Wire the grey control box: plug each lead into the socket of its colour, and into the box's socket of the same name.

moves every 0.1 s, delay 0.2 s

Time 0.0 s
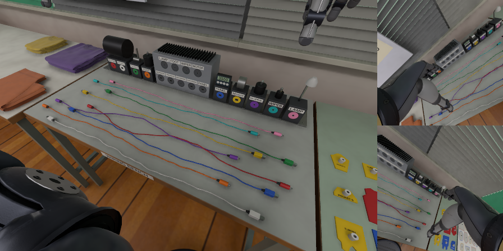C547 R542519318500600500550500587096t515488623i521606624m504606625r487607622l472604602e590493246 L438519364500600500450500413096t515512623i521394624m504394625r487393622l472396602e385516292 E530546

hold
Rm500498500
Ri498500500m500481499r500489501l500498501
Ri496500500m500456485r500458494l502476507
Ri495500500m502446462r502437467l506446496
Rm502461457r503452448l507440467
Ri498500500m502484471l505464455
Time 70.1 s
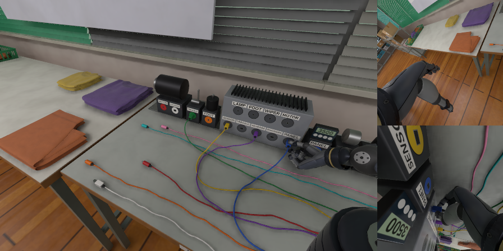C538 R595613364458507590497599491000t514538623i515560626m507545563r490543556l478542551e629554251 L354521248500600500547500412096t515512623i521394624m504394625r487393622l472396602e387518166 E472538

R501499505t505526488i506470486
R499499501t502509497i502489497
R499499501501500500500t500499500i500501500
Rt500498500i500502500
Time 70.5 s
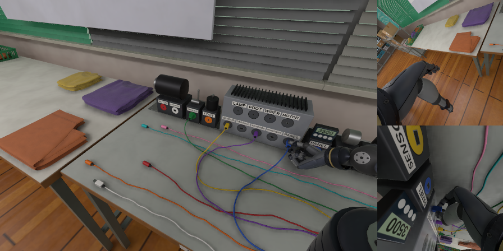C538 R595613364458507591496600491000t513538623i515561626m507545563r490543556l478542551e629554251 L354521248500600500547500412096t515512623i521394624m504394625r487393622l472396602e387518166 E472538

Rt500497500i500503500
Rt500497500
hold
hold
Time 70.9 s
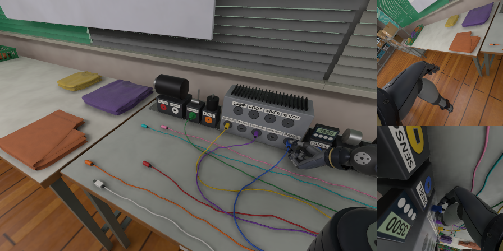C538 R594613364458506591496600492006t513534623i515565626m507545563r490543556l478542551e629554250 L354521248500600500547500412096t515512623i521394624m504394625r487393622l472396602e387518166 E472538

R504499492t500497500i499502499m500500502r500499501l500499501
R508498485t501495501r500497503l500500503
R506493484502496497500t502495501i500502500m500499506r500498506l500499504
R500488488504492493500i500501500m500499504r500499505l501497504
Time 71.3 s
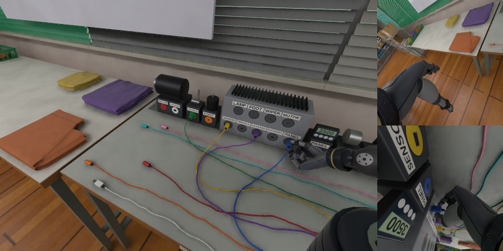C538 R596612362458506591496600492009t513532623i515566625m507545564r490542557l478541552e628554249 L354521248500600500547500412096t515512623i521394624m504394625r487393622l472396602e387518165 E472538

R496487492505489490500t501498501i500499500m499499507l501498504
R495488495505487489500i500499500r500500502l501499503
R494488496506487488500m500500505r500500502
R493487496506487488500r500500502l500500502e498507495
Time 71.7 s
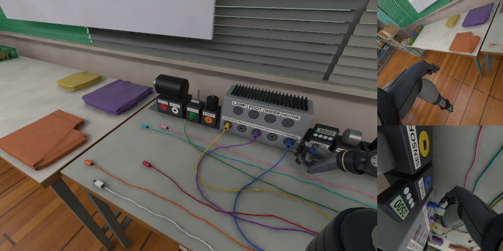C538 R595608357448506585508600498013t515527624i515567625m506543571r490540563l479539557e627556241 L354521248500600500547500412096t515512623i521394624m504394625r487393622l472396602e387518166 E472538

R492486497506486488500r500500502
R491485498506486488500r500500502
R489485499506487488500
R487484499506487488500
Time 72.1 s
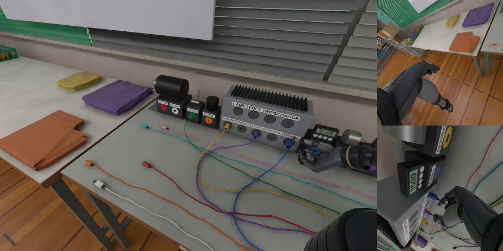C538 R591602355431511572527595512013t515527625i515567626m507543574r490540566l478539560e626559239 L354521248500600500547500412096t515512623i521394624m504394625r487393622l472396602e387518166 E472538

R486483500506486488500
R486483500505486489500
R485483500506487489500
R484482501506487488500
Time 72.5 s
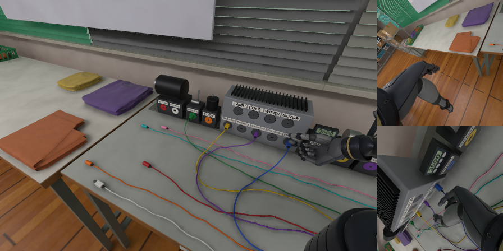C538 R585595354421519558540588526013t515527625i515567626m507543574r490540566l478539560e627558240 L354521248500600500547500412096t515512623i521394624m504394625r487393622l472396602e387518166 E472538

R483482501506487488500e502501511
R483482502506487488500e501500511
R483481502506486489500e502498513
R482481502506486489500e502496515
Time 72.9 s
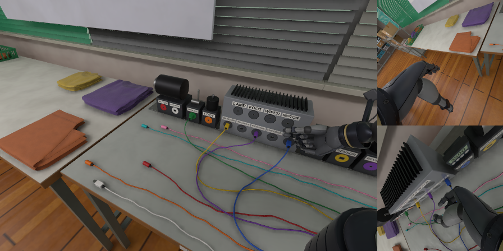C538 R578588354415528546547578540013t515527625i515567626m507543574r490540566l478539560e627556243 L354521248500600500547500412096t515512623i521394624m504394625r487393622l472396602e387518166 E472538

R481482502506487488500e502498517
R481482502506487488500
R481481503506486489500
R481482503506486489500
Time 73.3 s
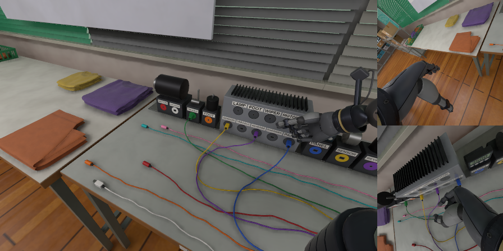C538 R569580354414541529550563559013t515527625i515567626m507543574r490540566l478539560e629555251 L354521248500600500547500412096t515512623i521394624m504394625r487393622l472396602e387518166 E472538

R481482503506487488500
R481483503506487488500
R481483503506487488500
R481483503506487489500
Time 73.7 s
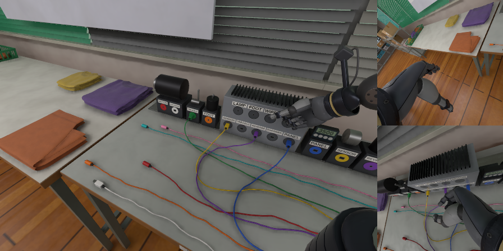C538 R562573355417553518548550572013t515527625i515567626m507543574r490540566l478539560e629554258 L354521248500600500547500412096t515512623i521394624m504394625r487393622l472396602e387518166 E472538

R481483503506486489500
R482484503506486488500
R483485503506487488500
R483486503506487488500
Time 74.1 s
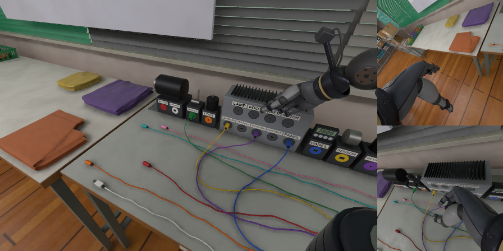C538 R554566356425566507539536585013t515527625i515567626m507543574r490540566l478539560e629553269 L354521248500600500547500412096t515512623i521394624m504394625r487393622l472396602e387518166 E472538

R483486503506487489500
R484487503506487489500
R485488502505486488500
R486489502505486488500
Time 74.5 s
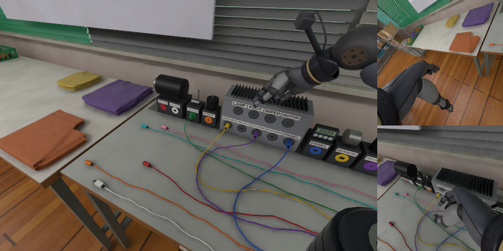C538 R547561357437578500526522594013t515527625i515567626m507543574r490540566l478539560e626553282 L354521248500600500547500412096t515512623i521394624m504394625r487393622l472396602e387518166 E472538

R487490502506487488500
R489491502506487489500
R490492501506487489500
R491493501506487488500
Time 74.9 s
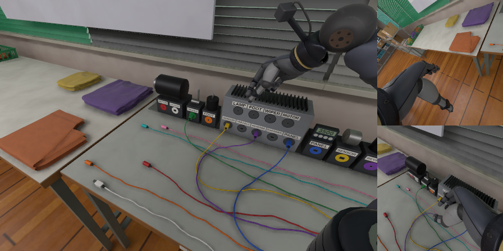C538 R542556357455589495507509599013t515527625i515567626m507543574r490540566l478539560e620553298 L354521248500600500547500412096t515512623i521394624m504394625r487393622l472396602e387518166 E472538

R492495501506487488500
R494496501505487489500
R497498500503492493500
R499499499
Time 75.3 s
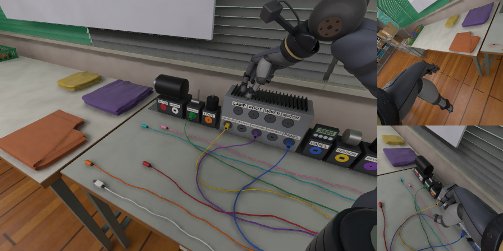C538 R539554358470595496491502600013t515527625i515567626m507543574r490540566l478539560e616554304 L354521248500600500547500412096t515512623i521394624m504394625r487393622l472396602e387518166 E472538

hold
hold
hold
Li499500500m500507500r500502500
Li497500500m500533494r500520501l501508504
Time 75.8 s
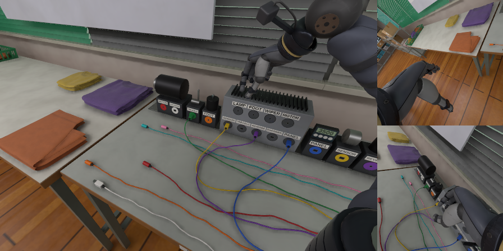C538 R539554358475597496486500599013t515527625i515567626m507543574r490540566l478539560e615554307 L354521248500600500547500412096t515512623i521394624m504394625r487393622l472396602e387518166 E472538

R500500500 Li495500500m501555473r501551487l503537506
Lm502549457r502561457l507560486
Li497500500m501525462r502539448l506551460
Lr502513465l507523456
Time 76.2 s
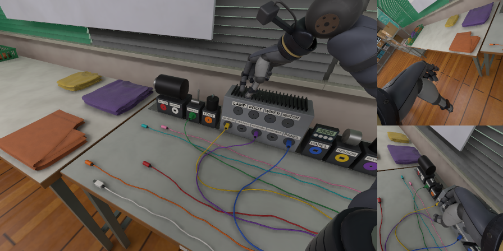C538 R539554358474597496486500599013t515527625i515567626m507543574r490540566l478539560e615554307 L354521248500600500547500412078t515512623i517395624m505442607r488435615l473424609e387518166 E472538

Lm501502493r501501486l501504476
Lm501501495r500500495l500500492
Lt500496501i500508501l500499495
Lt500488501i500516501
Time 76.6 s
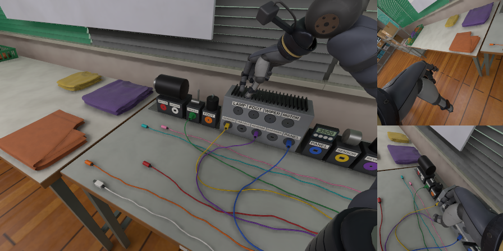C538 R539554358474597496486500599013t515527625i515567626m507543574r490540566l478539560e615554307 L354521248500600500547500412072t515512623i515395624m506457578r490460568l479462564e387518166 E472538

R500499500 Lt500487501i500515501
Lt500487500i500513500
Lt500488500i500513500
Lt500487500i500512500
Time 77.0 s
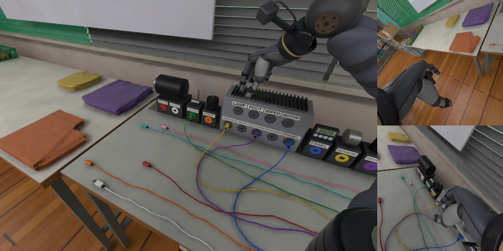C538 R539554358474597496486501599013t515527625i515567626m507543574r490540566l478539560e614554307 L354521248500600500547500412051t515500624i515411625m507457575r490460566l479461560e387518166 E472538

Lt500488500i500512500
Lt500489500i500511500
Lt500491500i500505500
Lt500491500i500504500
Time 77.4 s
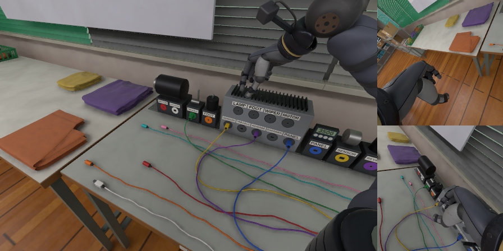C538 R539554358474597496486500599013t515527625i515567626m507543574r490540566l478539560e614554307 L354521248500600500547500412027t515484624i515427625m507457575r490460566l479461560e387518166 E472538

Lt500497499i500507499m500499499r500500499
Lt501482495i503523493m500500498r500500497l500500498
Lt500498500i500503500m499500500r500499500l500501500
Lt501485496i502510496m500500499r500499499l500500499
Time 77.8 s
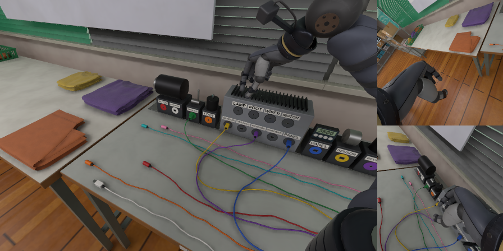C538 R539554358474597496486500599013t515527625i515567626m507543574r490540566l478539560e614554307 L354521248500600500547500412008t515472623i516441623m507457573r490460565l479461559e387518166 E472538

Lt499506502i498487503m500500501r500500501l500500501
hold
hold
B500500499
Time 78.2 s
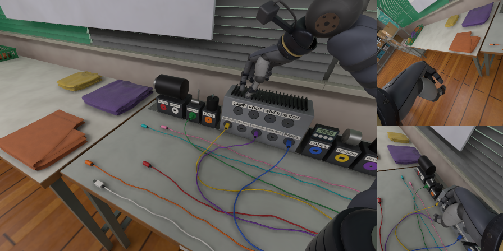C538 R539554358474597496486500599013t515527625i515567626m507543574r490540566l478539560e614554307 L354521248500600500547500412004t515467623i516440624m506457574r490460565l478461559e387518166 E472538

B500500494
B500500487
B500500480
B500500474
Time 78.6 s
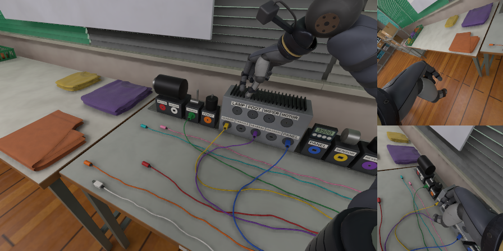C538 R539554358475597496486500599013t515527625i515567626m507543574r490540566l478539560e615554307 L354521248500600500547500412013t515473624i515433625m506457574r490460566l478461560e387518166 E472538

R501500500 L501500501 B500500468
B500500462
R501500500 B500500457
B500500451
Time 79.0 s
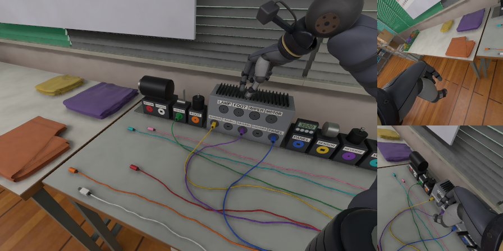C538 R539554358475597496486500599013t515527625i515567626m507543574r490540566l478539560e613554309 L354521248500600500547500412014t515473624i515433625m506457574r490460566l478461560e388518164 E472538

L500500501 B500500446
R501500500 B500500441
B500500436
L501499500 B500500432
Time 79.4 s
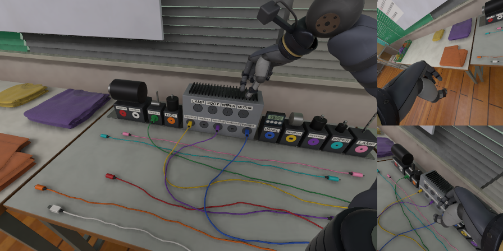C538 R539554358474597496486500599013t515527625i515567626m507543574r490540566l478539560e615554307 L354521249500600500547500412014t515473624i515433625m506457574r490460566l478461560e387518166 E472538

B500500428
B500500425
R501500499 L500500500 B500500422
B500500420
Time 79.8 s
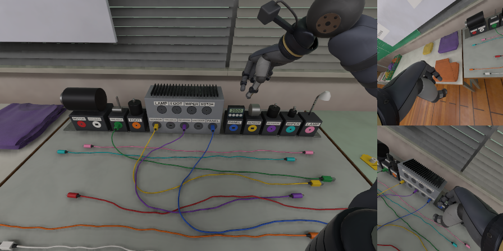C538 R539554358474597496486501599013t515527625i515567626m507543574r490540566l478539560e615554307 L354521249500600500547500412014t515473624i515433625m506457574r490460566l478461560e387518166 E472538

L500500500 B500500417
R500500500 B500500416
B500500415
B500500414
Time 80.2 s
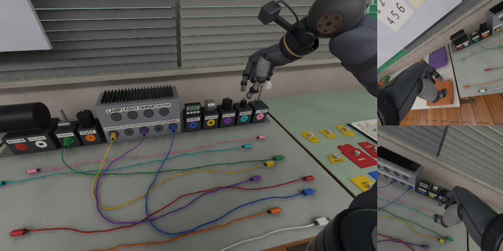C538 R539554358474597496486500599013t515527625i515567626m507543574r490540566l478539560e612554310 L354521249500600500547500412014t515473624i515433625m506457574r490460566l478461560e389518162 E472538

B500500414
B500500415
B500500416
B500500417
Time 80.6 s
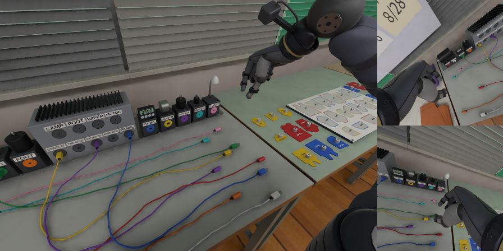C538 R539554358474597496486501599013t515527625i515567626m507543574r490540566l478539560e612554310 L354521249500600500547500412014t515473624i515433625m506457574r490460566l478461560e389518162 E472538

B500500420
B500500423
B500500425
B500500428
